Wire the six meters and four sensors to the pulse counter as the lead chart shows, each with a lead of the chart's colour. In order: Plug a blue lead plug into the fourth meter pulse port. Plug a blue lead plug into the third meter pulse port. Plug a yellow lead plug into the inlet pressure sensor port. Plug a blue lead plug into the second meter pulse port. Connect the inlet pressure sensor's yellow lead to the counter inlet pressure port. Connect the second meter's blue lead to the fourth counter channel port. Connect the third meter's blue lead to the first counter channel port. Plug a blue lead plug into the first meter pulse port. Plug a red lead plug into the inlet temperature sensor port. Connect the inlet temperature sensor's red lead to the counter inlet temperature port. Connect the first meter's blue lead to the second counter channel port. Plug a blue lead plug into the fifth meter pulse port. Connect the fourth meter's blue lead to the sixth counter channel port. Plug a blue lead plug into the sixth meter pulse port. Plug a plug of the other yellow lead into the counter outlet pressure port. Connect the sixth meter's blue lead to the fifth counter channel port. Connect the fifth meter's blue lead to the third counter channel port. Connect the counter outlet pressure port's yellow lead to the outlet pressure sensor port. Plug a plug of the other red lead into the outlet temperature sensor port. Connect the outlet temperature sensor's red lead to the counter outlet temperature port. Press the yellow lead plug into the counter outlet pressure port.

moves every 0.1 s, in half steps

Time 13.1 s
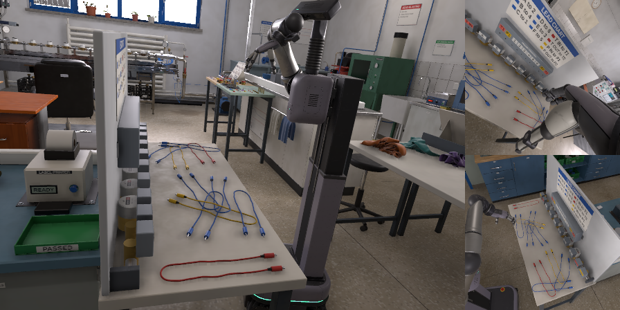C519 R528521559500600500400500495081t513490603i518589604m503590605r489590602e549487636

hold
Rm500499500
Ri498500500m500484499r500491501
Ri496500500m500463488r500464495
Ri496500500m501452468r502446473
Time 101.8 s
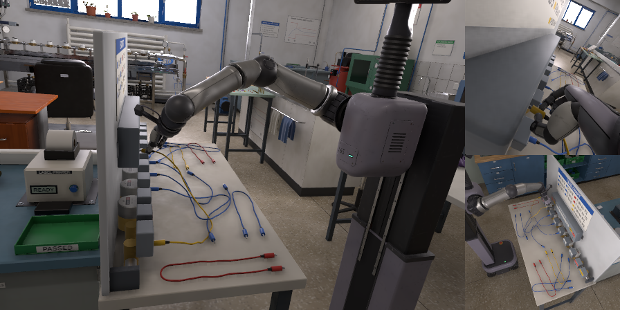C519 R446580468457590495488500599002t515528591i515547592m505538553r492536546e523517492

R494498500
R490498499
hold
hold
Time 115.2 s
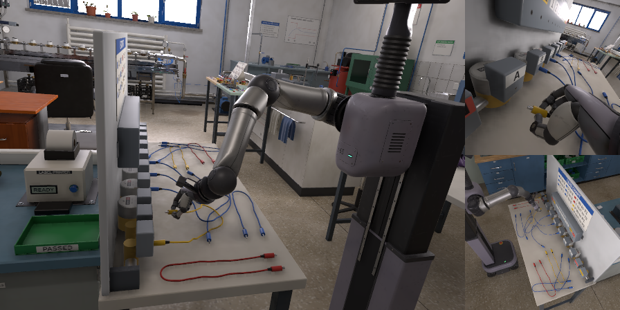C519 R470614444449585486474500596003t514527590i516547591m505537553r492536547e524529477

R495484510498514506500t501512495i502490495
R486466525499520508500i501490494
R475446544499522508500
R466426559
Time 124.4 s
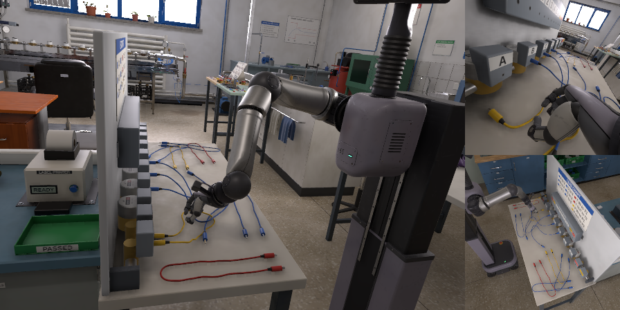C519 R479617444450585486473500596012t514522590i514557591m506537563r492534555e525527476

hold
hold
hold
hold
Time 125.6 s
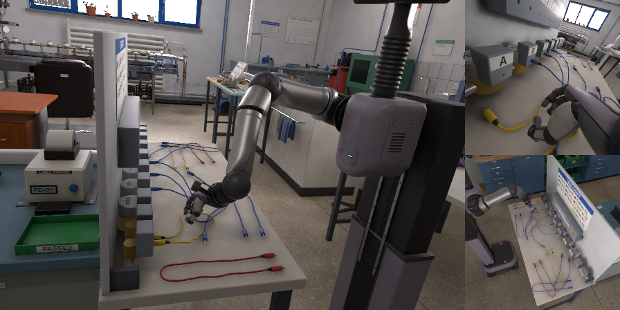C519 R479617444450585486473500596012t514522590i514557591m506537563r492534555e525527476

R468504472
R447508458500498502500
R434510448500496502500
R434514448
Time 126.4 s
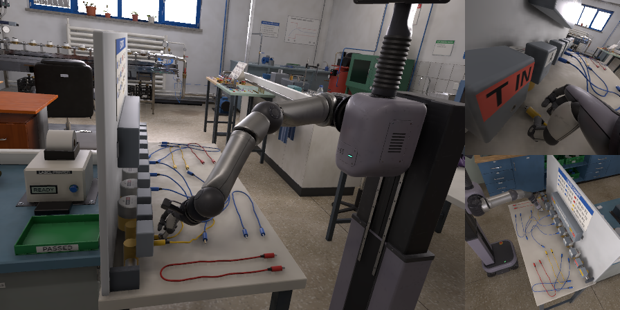C519 R464624433449585486472500596012t514522590i514557591m506537563r492534555e528546467

R500518500t501504500i501495500
R502514500500498500500
Rt500503500i500495500
Rt499497500i500495500
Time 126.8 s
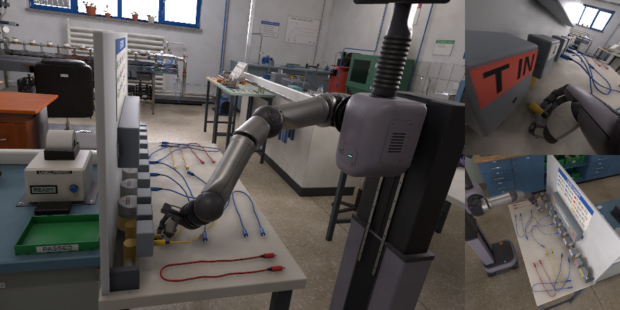C519 R464627432450585485471500596006t515526590i515552591m506537563r492534555e529549467

Ri500495500
Ri501495500
Ri501495500
Ri500495500
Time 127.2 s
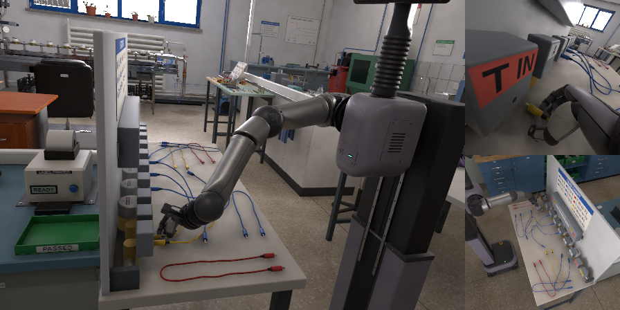C519 R464627432450585485471500596007t514522590i516546592m506537563r492534555e529549467

R502494500i500499500
R502488500t501508498i501494496m500500498r500500499
R502476500t502514495i503489492m500500497r500500497
R502464500t502518492i503485489
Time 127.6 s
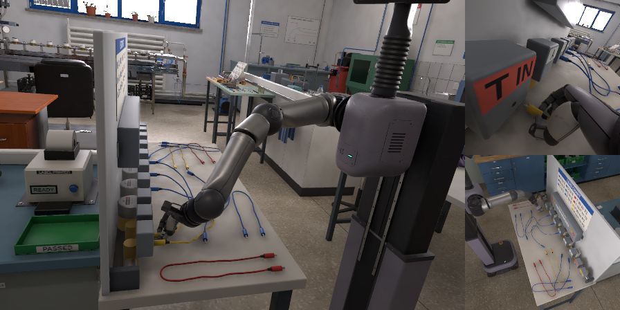C519 R464624432450585485471500596003t514525590i516544591m506537561r492534554e528547467

R502454500t502517492m500500497
R502448500t502517492i503484489m500500497r500500498
R502454500r500500498
R502462500i503484488m500500497r500500498
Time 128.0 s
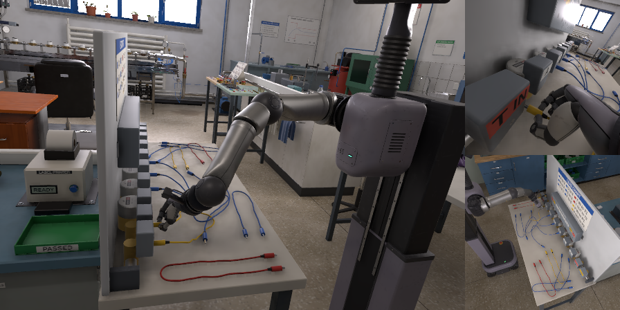C519 R464616432449585485471500596003t514526591i516544592m506537557r492534551e527540469

R502478500
Rt503516491m500500497r500500498
hold
hold
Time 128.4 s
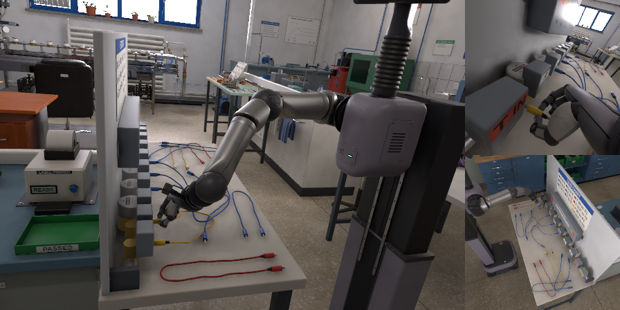C519 R464615432450585485471500596003t514526591i516545592m506537554r492534549e527538469

R510492503t503517490m500501498r500501498
R521482507500502500500
R537462515500508498500
R544446529500514496500
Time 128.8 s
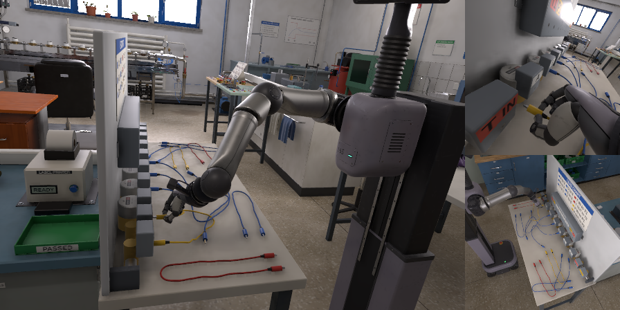C519 R468611434450585486474500596003t514526591i516545592m506538553r492535547e526534471

R528434550502518496500i504483487r500501499e496430534
R501430568502520494500e493436547
R476428584e492436563
R462430591
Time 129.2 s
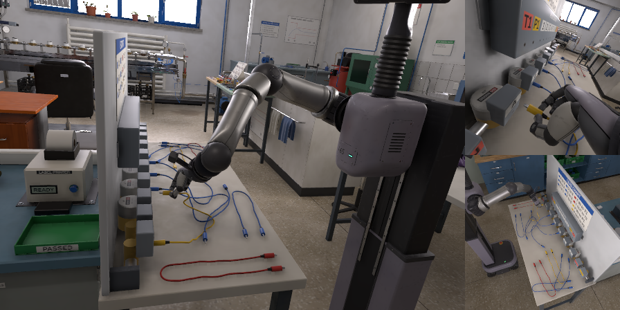C519 R468600445451587491483500599003t514526591i516545592m506538553r492536547e525522479

R457430595
R455430595500502500500
R456430593
R458436587
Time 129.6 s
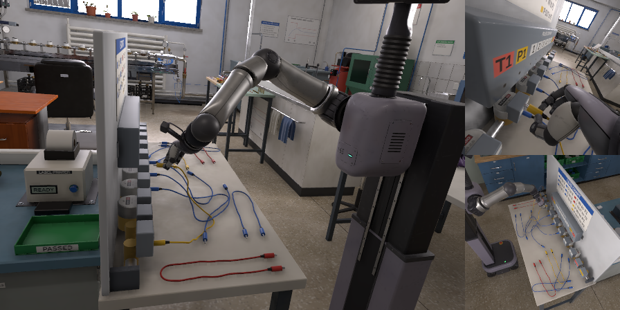C519 R459586464451587492484501599003t514526591i516545593m506538553r492536547e525512493

R463448567
R467464544
R475480520
R484490503
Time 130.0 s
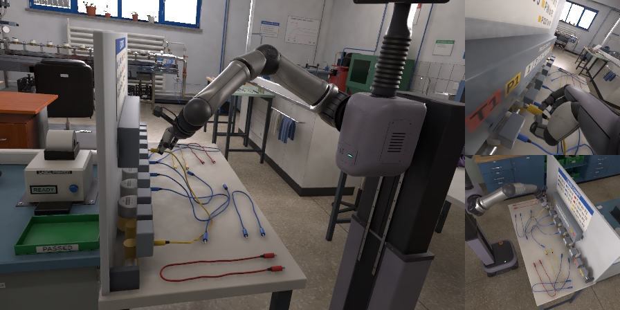C519 R454581471451587492484500599003t514526591i516545593m506538553r492536547e525509500

R492496497
hold
R500498498
hold
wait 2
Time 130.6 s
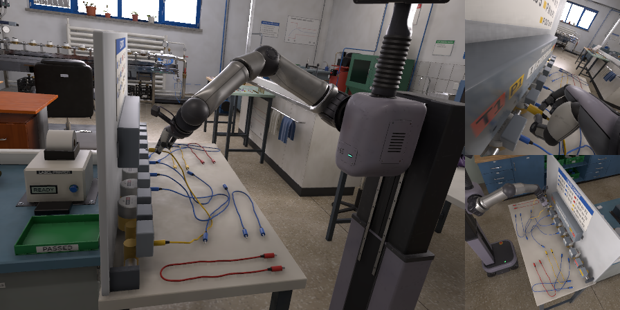C519 R452581471451587492484500599003t514526591i516545593m506538553r492536547e525510499

R494498496502492496500
R485500493502486494500
R481500493502488494500
R481500493
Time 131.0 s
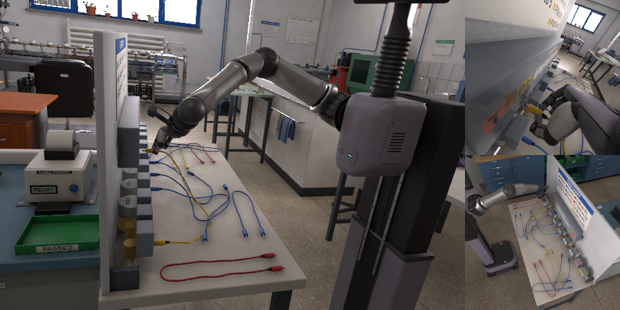C519 R450581470454588490479500598003t514526591i516545593m506538553r492536547e524511499

R483498493t501516491i504483486
R483496493
R490498495
hold
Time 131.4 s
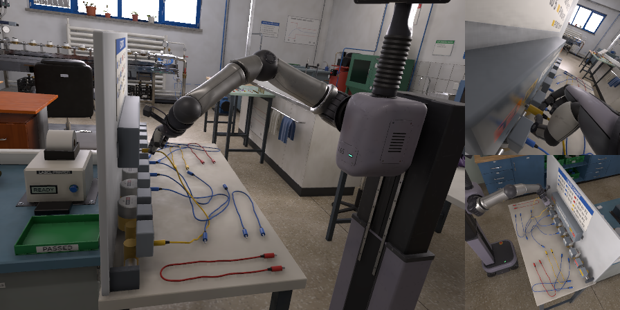C519 R447581470455589490478500598003t513527590i516545593m506538553r492536547e524513497

hold
hold
R493498492t504521487i506478480
R491496491t504522486i506478479
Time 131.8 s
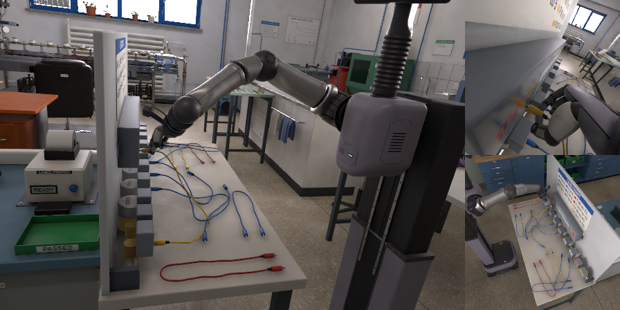C519 R447581470455589490478500598002t513527590i516545593m506538553r492536547e524514497

R489498489500498500500
R485498489
R483498489
R481498487
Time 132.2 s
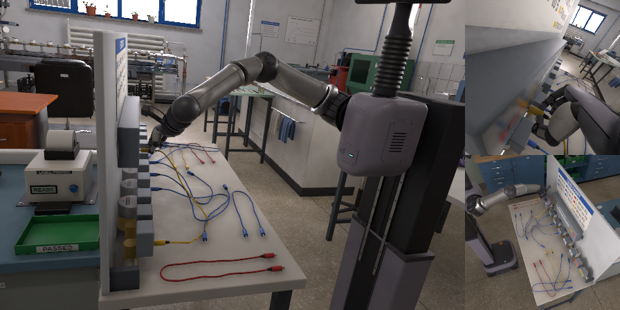C519 R446580469455589490478500597002t512527590i516545593m506538553r492536547e523515496

R481500487
hold
Rt506522485
hold
R495500492
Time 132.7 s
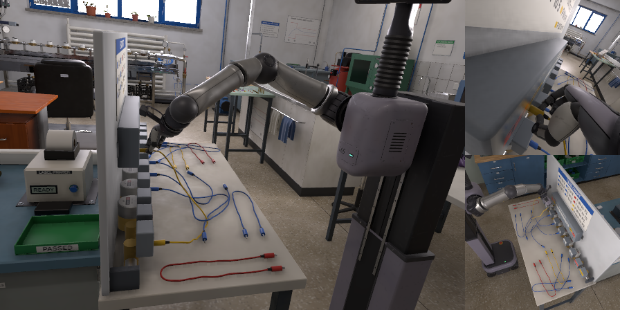C519 R445581469455589490478500597002t512527590i515545593m506538553r492536547e523516496

R502500498
R506500500
R508498501
R508498499
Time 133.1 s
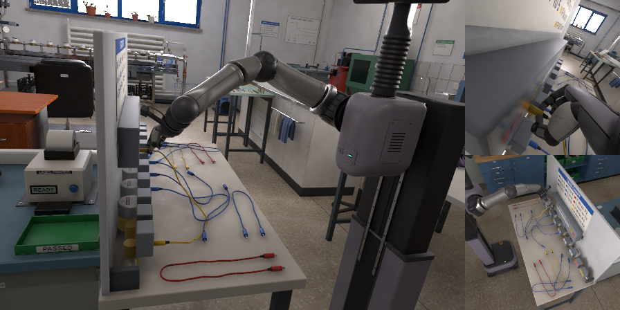C519 R446581469455589489477500597002t513527590i516545593m506538553r492536547e523514497

hold
hold
Rt503518489i505482486
Rt501507497i502493496
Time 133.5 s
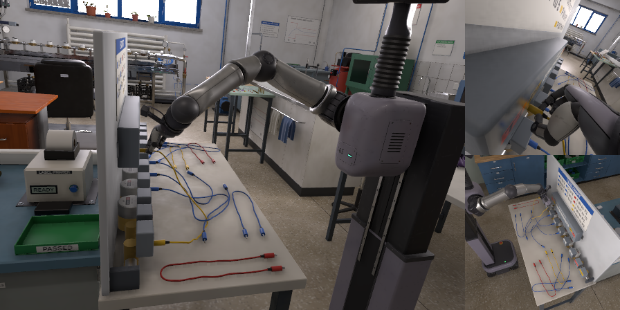C519 R446581469455589489477500597002t514527591i516545593m506538553r492536547e523514497

R504498498t500499500i500501500
Rt500498500i500502500
Rt499496500i498503500
Rt500495499i499503499
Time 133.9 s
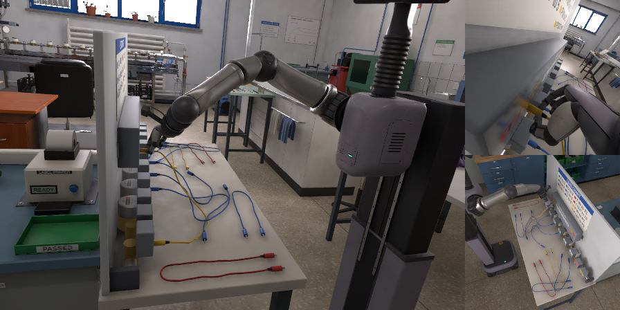C519 R446581469455589489477500597006t514525591i516548593m506538553r492536547e523514497

R502498500t499492500i498511499m500499504r500499504
Rt501497500i499509499m500498506
Rt501500500i499506499m500499507r500499504
Rt501503500m500500505r500499505
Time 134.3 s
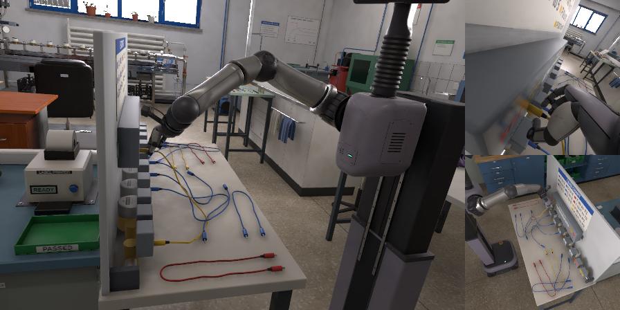C519 R446581469455589489477500597015t514520591i514557592m506536558r492535550e523514497

Rm500500504
Rr500499504
R502494498
R504486500
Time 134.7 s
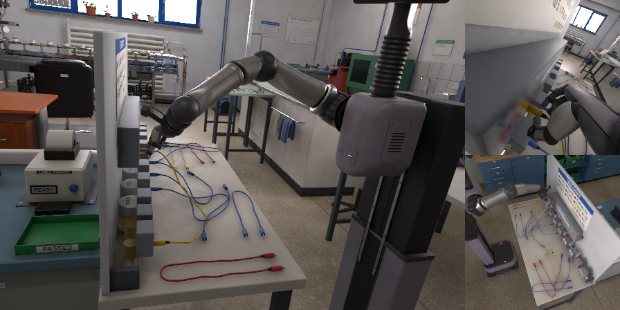C519 R446581469455589489477500597013t514522591i514557592m506536562r492534555e523514497

R508470499
R516440503500494500500
R523412506500486500500
R533404510502474498500
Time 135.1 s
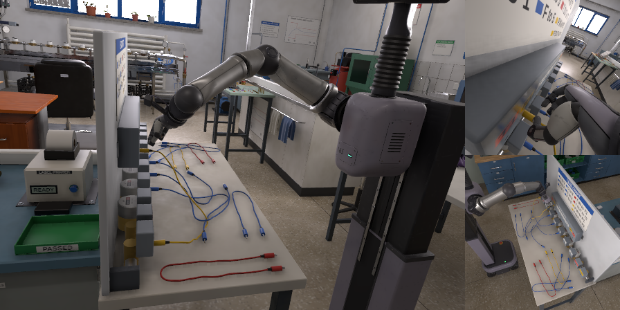C519 R447574470455589488475500597012t514522591i514557592m506536562r492534555e526508501

R543422513502464498500
R555476516502456496500
R568530519502454496500
R580570520502454496500
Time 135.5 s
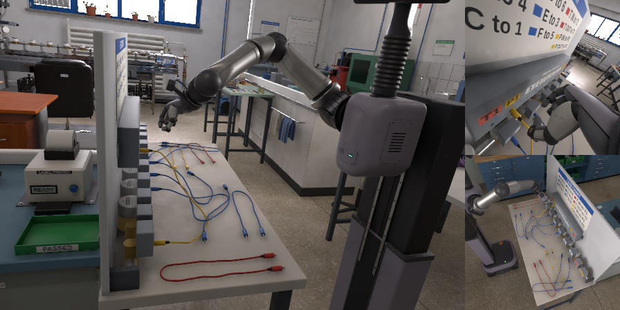C519 R457565473461590478451500587012t514522591i514557592m506536562r492534555e532500514

R586586520502456498500
R588592520502456498500
R588594520502456496500
R588594522502454496500
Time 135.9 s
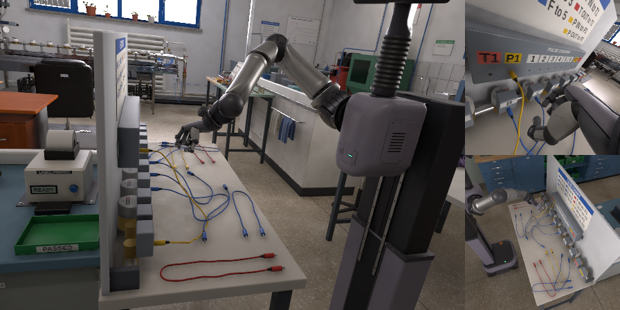C519 R470579476468590471431499573012t514522591i514557592m506536562r492534555e535501526

R588594522502454496500
R590594520502458498500
R589594518502464498500
R587592518502476498500
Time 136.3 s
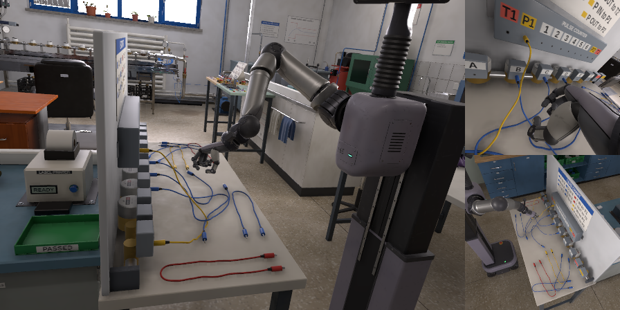C519 R486596480479591465414500552012t514522591i514557592m506536562r492534555e535508536

R581588516
R565576513e479562516
R545562509
R524544504
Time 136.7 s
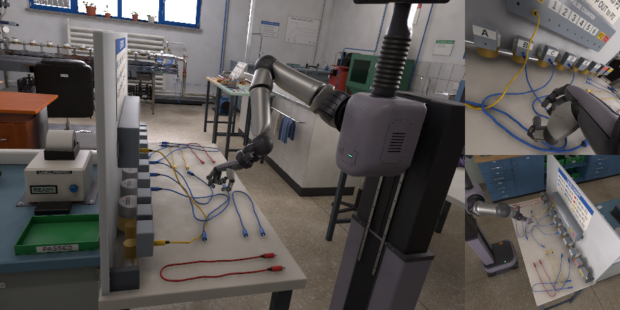C519 R500613483482591464411500545012t514522591i514557592m506536562r492534555e531519539

R510528501
R504514500
hold
hold
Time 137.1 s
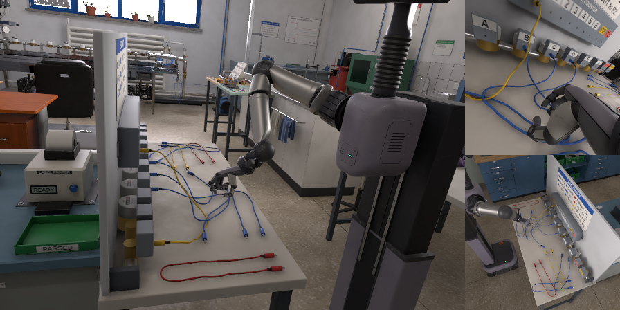C519 R502617483482591464411500545012t514522591i514557592m506536562r492534555e530522538

hold
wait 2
R500500496
hold
hold
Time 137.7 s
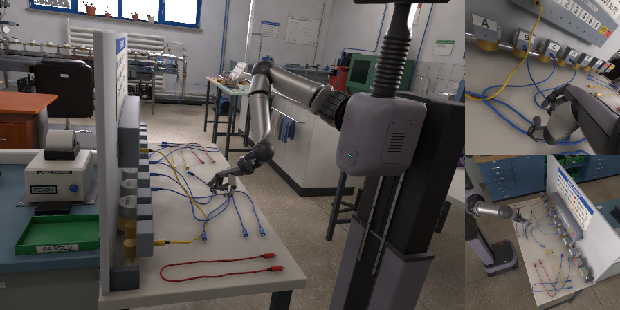C519 R501617483482591464411500545012t514522591i514557592m506536562r492534555e530522538

R500498498
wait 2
R493508482504500500500t500501500i500499500
R486518465506500498500t500504499i501496499m500500499r500500499
R481528451506500498500t500501500i500498500m499500500r500500501
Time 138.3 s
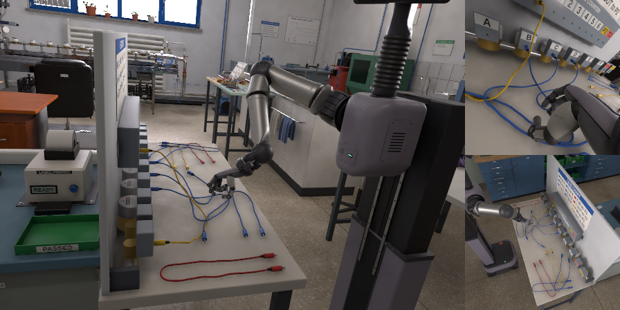C519 R500618481483592465411500545011t514523590i514556591m506536562r492534555e527522534

R478534447t501504498i501495498m500500499r500500499
R483534459t500500499i500499500m500500501r500500501
R490532473t500503499i500496499m500500499r500500498
R495524484t500502501i500497501m500500501r500500501
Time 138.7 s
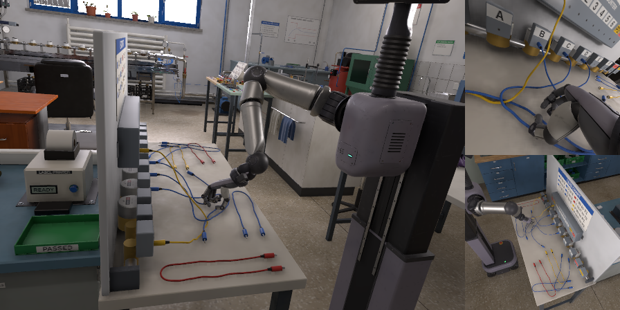C519 R497625473483593467411500545007t515525589i515553591m505536562r492534555e522527525

R499518492t500503501i500496501
Ri500496501r500500501
Rt500503500i501495500
Rt500503500i501495500
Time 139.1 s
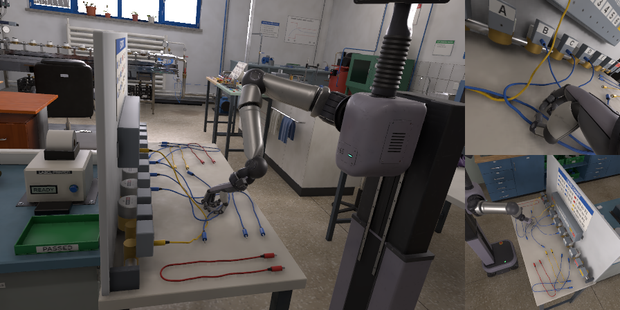C519 R496627473483593466411500545002t515528590i515549592m505536562r492534556e522529523

Rt500503500i501495500
Rt500504500i501495499
Rt500504500i501495499
R500496500t500504500i501496499
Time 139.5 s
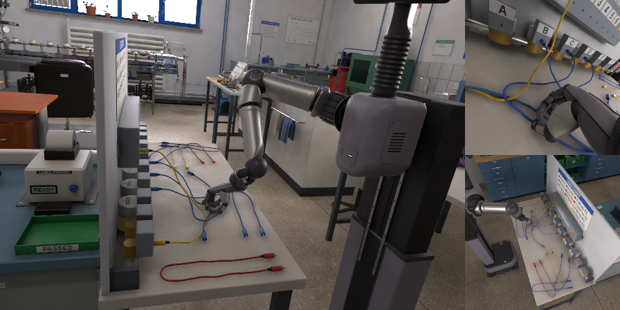C519 R497627473483593466411500545000t515531591i517543592m505536562r492534556e522529523

R500494500t500504500i500496499
R503492508500498500500t500505499
R503490520500494500500t500503498i500497497
R505488538500490500500t501507495i502493494m500500498r500500498
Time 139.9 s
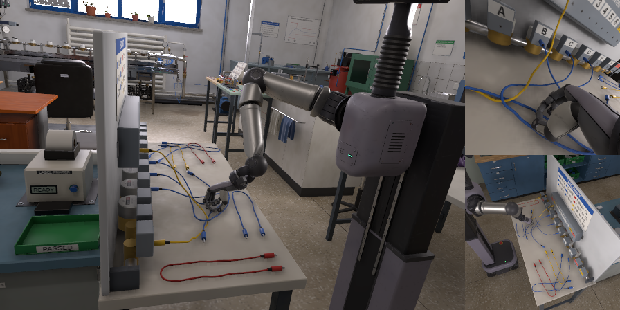C519 R497626474484593466410500544000t515532592i516543593m505536562r492534556e522528525

R506486554500488500500t501511493i502489492m500500497
R507486570502486500500r500500497
R506486580502484500500m500500497
R502490586500482500500m500500497r500500498
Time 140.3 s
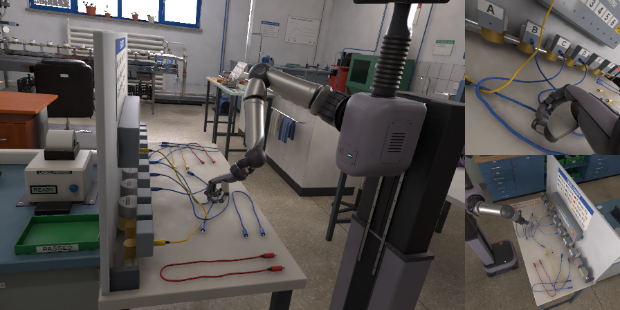C519 R497624486487593465407500536000t515532591i516542592m506536559r492534553e529524537

R498494586500480500500r500500498e566494590
R496500581500482500500m500500497r500500498e564498580
R495504573500484500500r500500498e554502560
R496504554500488500500m500500497r500500498e539500539
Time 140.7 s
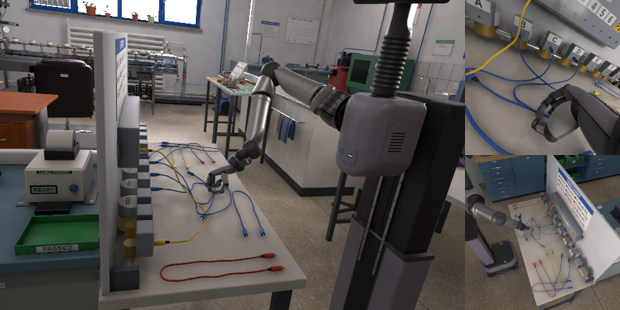C519 R497623499490593464403500526000t515532591i516542592m506536556r492534551e540523551

R495502538r500500498e528502526
R497500520502496500500m500501498r500501498e515502513
R499500508e506502506
Rm500501499e500500500
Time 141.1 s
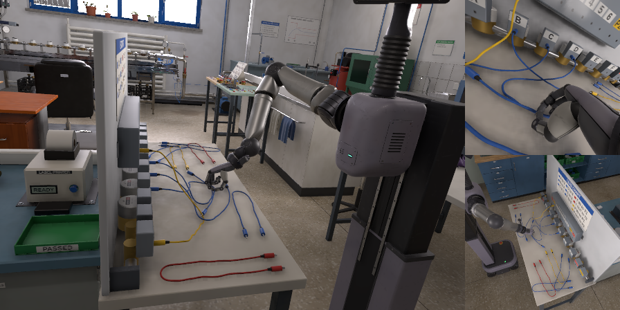C519 R496624506492593464402500521000t515532591i516542592m506537553r492534548e543523555

Rr500501499
hold
hold
R505500508r499501499
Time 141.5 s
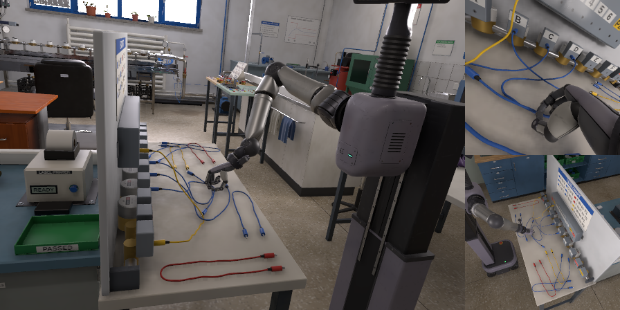C519 R496624506492593464402500521000t515532591i516542592m506538553r492535547e543523554

R509502517
R516506529
R520508535
R518508533
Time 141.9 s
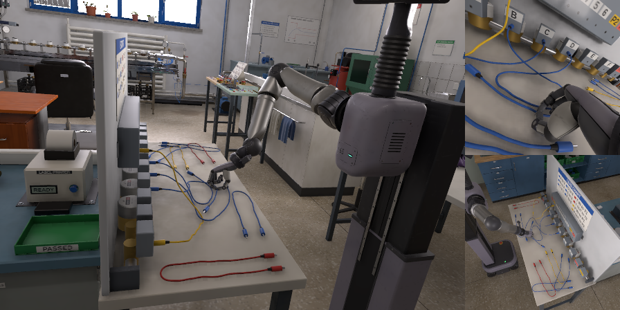C519 R498625511492593464402500521000t515532591i516542592m506538553r491536547e547523558

R516504527
R509502515t501507495i501495495m500500502r501499502
Rt500498499i499506499m500499506r501498505
R502500500500500500500t500491499i498514499r500499506
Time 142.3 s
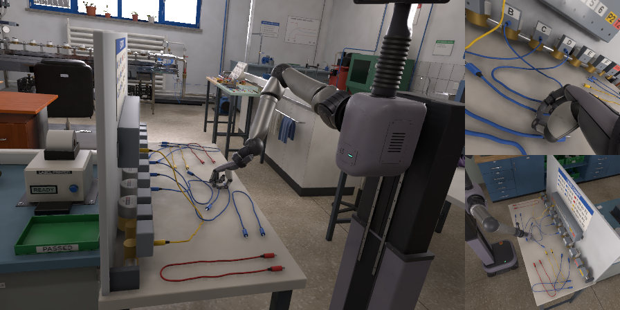C519 R500626514492593464402500521000t515532590i516545591m506537556r492535550e550524560

Rt500489500i498515500m500500505r500500506
Ri498511500m500500505r500499505
Rt499496500i499504500
hold
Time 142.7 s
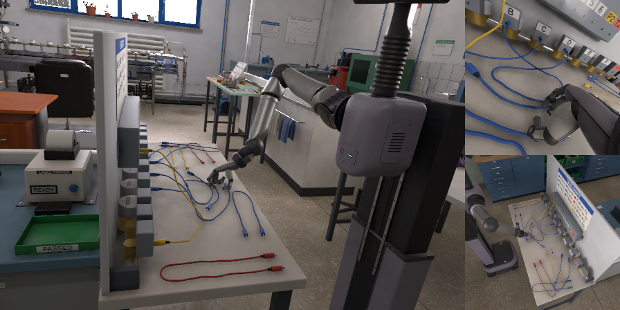C519 R500626514492593464402500521013t514522590i514557591m506536562r492533555e550524560

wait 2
R500494498
R500484498
R500474498
R502468498
